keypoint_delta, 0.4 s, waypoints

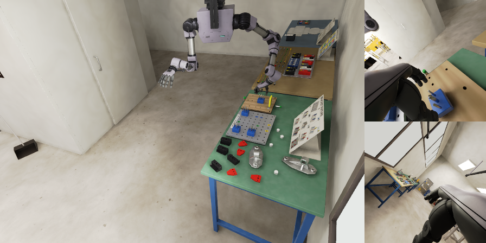R -213 747 1472, -32 84 -44, -29 -53 -80, 96, tips 15 -12 123, 26 105 124, 5 106 125, -16 106 122, -40 102 103. L 597 1053 1715, 1 100 -1, 86 -2 -50, 70, tips 15 -5 124, 24 -89 125, 5 -89 126, -11 -40 66, -27 -37 59. Base. Camera 1152, -8 60 80, 99 13 0

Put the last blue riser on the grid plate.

R500500500 L504571500492502504500498501t500500500i500500500m500500500r500500500l500500499 B500500500
